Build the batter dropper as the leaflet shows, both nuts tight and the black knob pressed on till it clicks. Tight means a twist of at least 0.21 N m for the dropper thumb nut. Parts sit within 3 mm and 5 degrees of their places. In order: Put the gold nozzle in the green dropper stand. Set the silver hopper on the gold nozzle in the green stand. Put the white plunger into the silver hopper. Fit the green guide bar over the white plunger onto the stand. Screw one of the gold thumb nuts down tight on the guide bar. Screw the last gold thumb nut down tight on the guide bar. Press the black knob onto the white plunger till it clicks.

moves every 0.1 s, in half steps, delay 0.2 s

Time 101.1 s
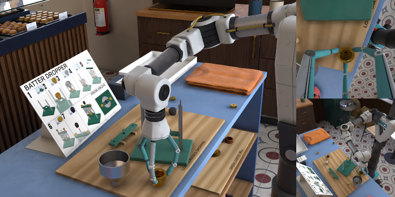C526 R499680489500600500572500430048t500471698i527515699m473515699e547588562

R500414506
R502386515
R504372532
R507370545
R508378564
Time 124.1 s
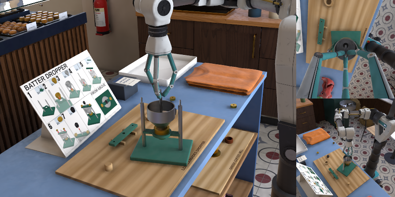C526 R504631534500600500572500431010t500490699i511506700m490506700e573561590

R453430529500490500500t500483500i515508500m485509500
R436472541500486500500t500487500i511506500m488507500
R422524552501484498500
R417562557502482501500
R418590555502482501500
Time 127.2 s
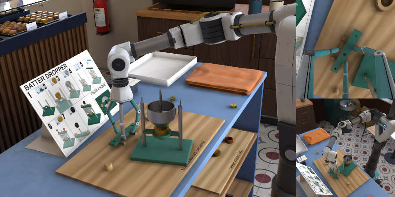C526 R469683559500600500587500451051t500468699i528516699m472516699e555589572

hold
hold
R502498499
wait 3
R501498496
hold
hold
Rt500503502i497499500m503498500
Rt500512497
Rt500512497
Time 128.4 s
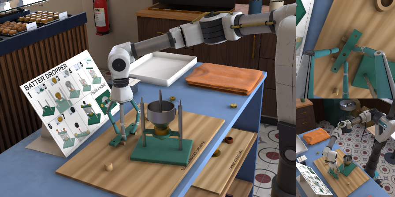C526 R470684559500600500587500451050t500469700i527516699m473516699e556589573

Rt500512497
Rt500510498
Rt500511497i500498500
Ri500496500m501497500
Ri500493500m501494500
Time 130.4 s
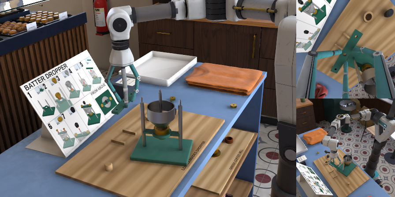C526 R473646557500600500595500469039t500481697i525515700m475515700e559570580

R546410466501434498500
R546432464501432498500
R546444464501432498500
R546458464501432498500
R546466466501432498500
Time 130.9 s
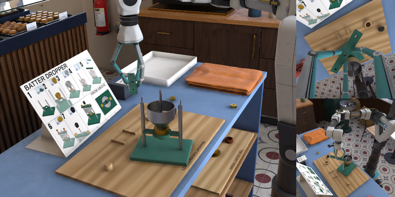C526 R482626550499600500599501515039t500481697i525515700m475515700e564560584

R546472464500430500500
R546474464500430500500
R546476464500432500500
R546480464501432498500
R546484466501432498500e516492510
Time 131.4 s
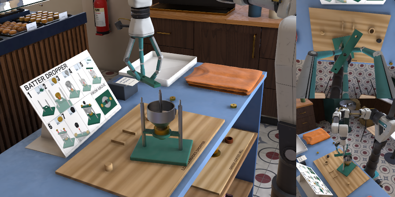C526 R492619543499600500579500562039t500481697i525515700m475515700e569557587

R546490466499432498500
R543498468499436498500
R539508469498442499500
R529522476500458500500
R519530484500472500500
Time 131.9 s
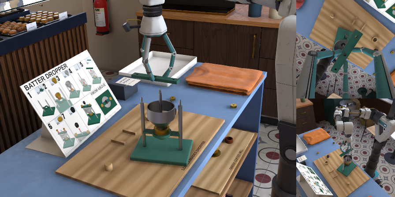C526 R501617537500600500540500592039t500481697i525515700m475515700e572555589

R509526490
hold
hold
hold
hold
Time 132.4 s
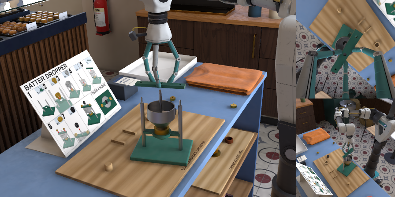C526 R504622534500600500524500597039t500481697i525515700m475515700e573559590

R501502502491500502500
R503508505484500504500
R504514509478500507500
R504516507476500506500
R503514505483500504500
R500512500
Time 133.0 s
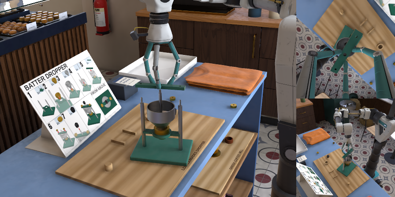C526 R505624535497599489524511596039t500481697i525515700m475515700e579564594

R501512498
R501514498
R501514498
R501512498
R501512498
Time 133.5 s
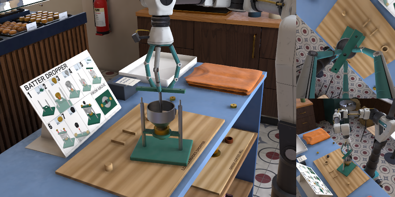C526 R505627536496599485524516596039t500481697i525515700m475515700e581566595

R501510498
hold
R501502496
hold
R501498496
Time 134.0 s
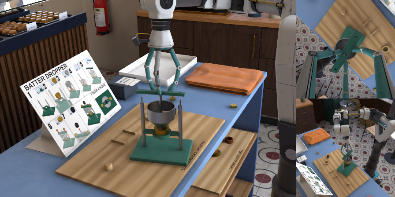C526 R505630536496599485524515596039t500481697i525515700m475515700e581568595

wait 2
R500500492509500498500
R501504488517500496500
R500510485524500494500
R497512487524500494500
R499516489517500496500
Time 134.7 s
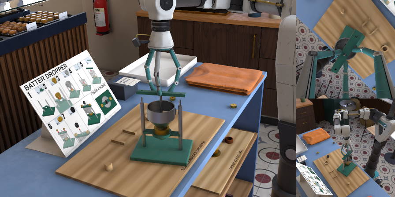C526 R505631536497599489524512596039t500481697i525515700m475515700e579567594

R500518494
R501522496
R501526498
R501526496
R501524496
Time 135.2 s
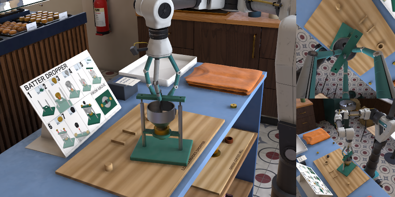C526 R505635535500600500524500597039t500481697i525515700m475515700e574565591

R503516497
R501510498
R501504498
hold
hold
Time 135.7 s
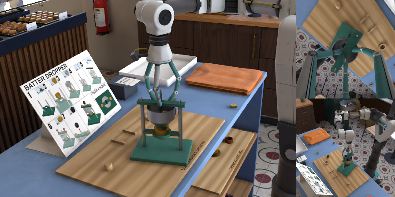C526 R505639535500600500524500597039t500480697i525514700m475514700e574568591

Rt500505499i500500499m500501500
R501500498t500501500i500500501m500500501
Rt500499500i501500500m499500500
R501494498t500498500i502500500m498500500
R501476496t500498500i503500500m497500500
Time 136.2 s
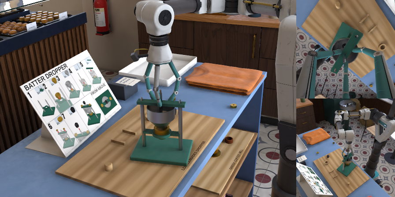C526 R505639535500600500524500597041t500480697i525516700m475516700e574568591

R501452496t500498500i503501500m497501500
R501420496t500489501i507504500m493504500
R506400502t500487502i505503500m495503500
R520406518500496500500
R541428540500490500500t500495501e553466528
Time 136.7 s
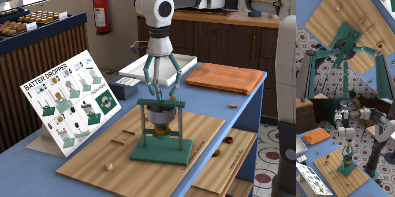C526 R505631535500600500524500597054t500471698i531518700m469518700e574565591

R564462564501484498500e584482544
R580490581500478500500m500500499
R588514589501476498500
R590528591501476498500
R590536591501478498500
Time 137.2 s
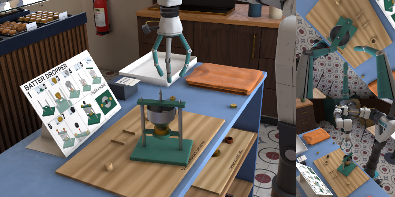C526 R516620546499600500515500599062t500463699i533519700m468519700e586558597

R588540589501478498500
R587544589500478500500
R585546588500476500500
R585550588500478500500
R585550586502478499500e626518502
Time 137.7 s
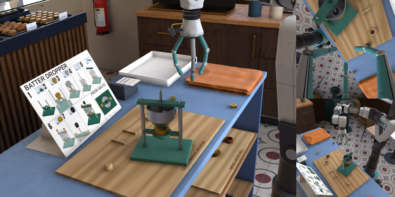C526 R535629566499600499498501600062t500463699i533519700m468519699e612564605

R585552586502478499500e623516495
R583552586502478499500e618512489
R583556586501478498500e614514484
R583556586500478500500e609512479
R584558584500478500500
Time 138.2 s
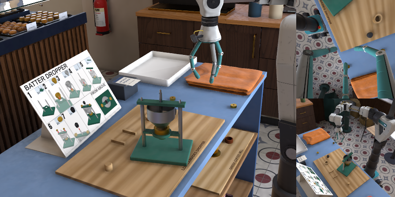C526 R553640586500600500481500598062t500463699i533519700m468519699e638568605

R582560583502478501500
R580564583502478499500
R578568582502480501500
R576572580500480500500
R574578575500482500500
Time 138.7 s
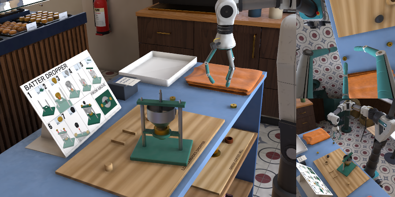C526 R571654604500600500465500594062t500463699i533519700m468519699e658571600

R564582564502484501500
R549582550502486501500
R531572531
R517556515
R506534502
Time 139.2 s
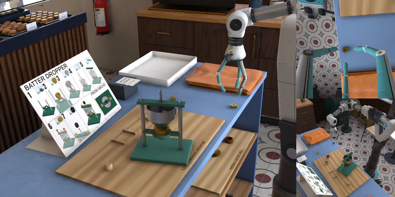C526 R585671619500600499454500589062t500463699i533519700m468519699e667572596

R501514498
hold
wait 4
R499496496
hold
hold
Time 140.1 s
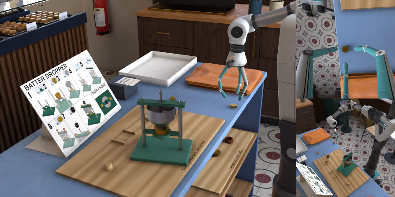C526 R586677620500600500453500589062t500463699i533519700m468519699e667574596

R499496498
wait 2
R499512496t500505500i495497499m504498500
R501528496
R501544496t500505500
R501548498t500501500i499500500m501500500
R501546496t500505499i493496499m507496499
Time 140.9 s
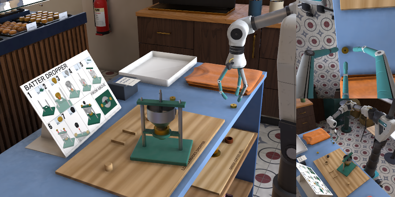C526 R585680620500600500453500588053t500468699i528516699m471517699e666574596

R501540496t500501500i499499500m501499500
R501526496t500504499i496497499m504497499
Rt500498501i502501501m499501501
hold
hold
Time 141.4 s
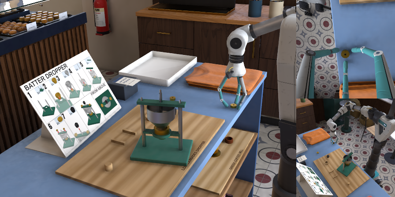C526 R586689620500600500453500588044t500472699i524514699m475514699e663577597

Rt500503500i498499500m502499500
Rt500509500i493496500m507495500
Rt500513500i489494500m510494500
Rt500507500i494497500m506496500
Rt500506498i493496498m507496498
Rt500511496i487492495m513492495
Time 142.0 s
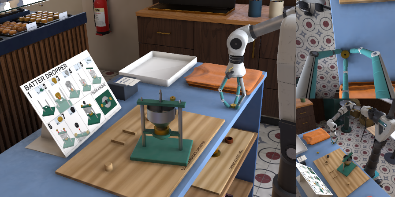C526 R586689620500600500453500588028t500480700i518510700m482511700e663577597

R501494496t500510497i488493496m512493496
R498478493500498500500t500510497i487492496m513493496
R493454486500494500500t500511497i486492495m514492495
R481426470500486500500
R469408453501478498500
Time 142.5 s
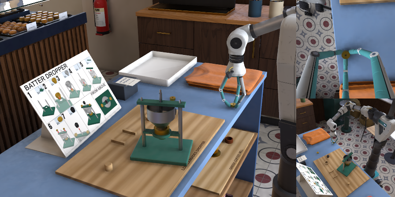C526 R585688619500600500453500588022t500483699i515509699m485509699e663577597

R455400435501470498500i486491495e497478505
R447400424501464498500e483478510
R443406417500460500500t500512496i484490494m516491494
R440410412500458500500t500514496i482489493m518490493
R439416410500458500500t500515495i480487492m520489492
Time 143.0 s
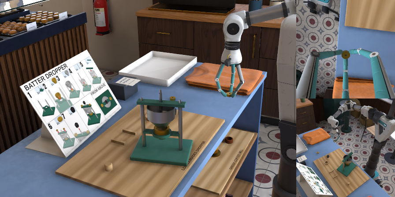C526 R577669609500600500437500578022t500483699i515509699m485509699e663573597

R437418409500456500500
R435422407499456498500
R436422405498456499500
R436424403498454499500
R434426404500454500500
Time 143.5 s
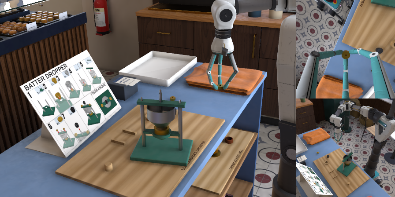C526 R564652590500600500416500554022t500484698i515509699m485509699e653571601

R434428402500454500500
R432430402500454500500e400472511
R432432402500454500500
R432432402500452500500
R431434399500452500500
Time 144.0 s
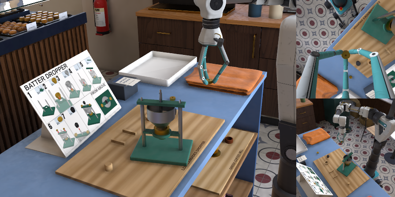C526 R549637570500600500403500523022t500484698i515509699m485509699e633568605

R432438398500452500500
R430444397500452500500
R428450395500450500500
R427464392500448500500
R428480395500450500500e387482458
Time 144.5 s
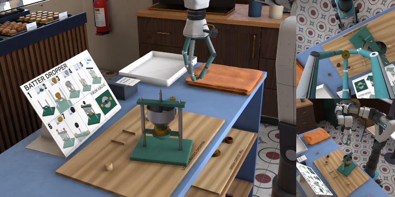C526 R534624549500600500401500487022t500484698i515509699m485509699e606562603

R440508412500458500500
R457534435500470500500
R477550461498482501500
R490548483
R500532494
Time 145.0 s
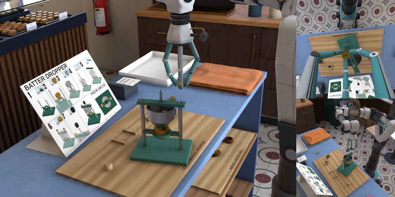C526 R520625531501600501410501457022t500484698i515509699m485509699e581560594

hold
hold
hold
R499498496
hold
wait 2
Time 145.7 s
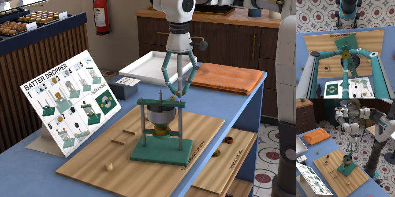C526 R520629530500600499410500455022t500484698i515509699m485509699e581563595

R501500496
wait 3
R501504496
R503508497
R503514497
R503514497
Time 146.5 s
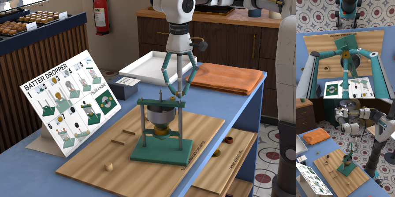C526 R520630530500600499410500456022t500484698i515509699m485509699e581563595

R501516496
R501516496
R501516496
R501514496
R501510496
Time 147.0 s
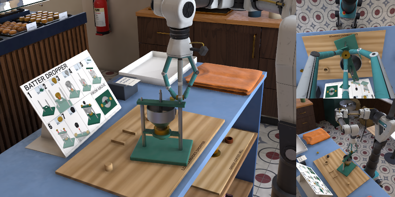C526 R521634530500600499410500456022t500484698i515509699m485509699e581565595

Rt500514496i479488491
R501500496
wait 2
R501500498502520501500
R501500498502542501500
R499500498500578500500
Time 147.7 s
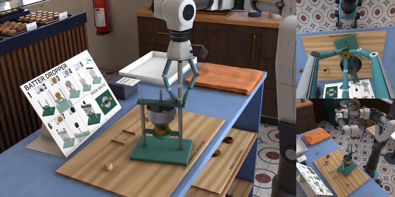C526 R521635530500600499410499456022t500483699i515509699m485509699e581566595

R499500498500606500500
R499500498500626500500
R499500498500634500500e502496501
R499500498500636500500
R501500498500636500500
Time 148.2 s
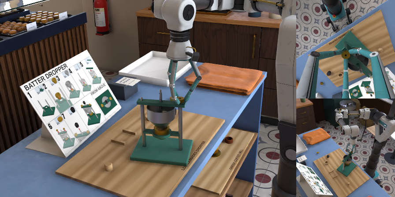C526 R521635530500600500400500510022t500483699i515509699m485509698e581567595

R501500498500636500500
R501500498500636500500
R501500498500636500500
R501500498500636500500e505494503
R501500498500636500500
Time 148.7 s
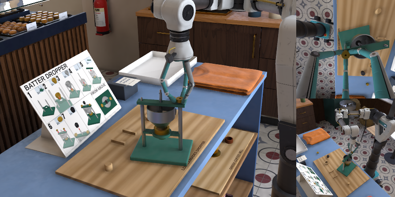C526 R520635530500600500454500589022t500483699i515509699m485509698e581566595

R501500498500636500500
R501500498500636500500
R501500498500636500500
R501500498500636500500
R501500498500636500500
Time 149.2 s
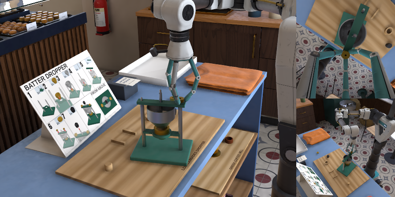C526 R520635530500600500549500587022t500483699i515508698m485509698e581565595

R501498498500636500500i479489492m519488493
R501498498501636498500
R501500498501636498500e503494503
R501500498501636498500
R501498498502636501500
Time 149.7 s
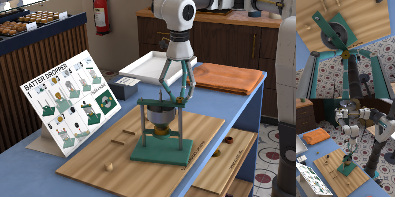C526 R520635530500600500600500506022t500483699i515509699m485509699e581565595

R501500496502636501500
R501500496500636500500
R501500498500636500500i481488492m521488492
R501498498500636500500
R501498498500632500500
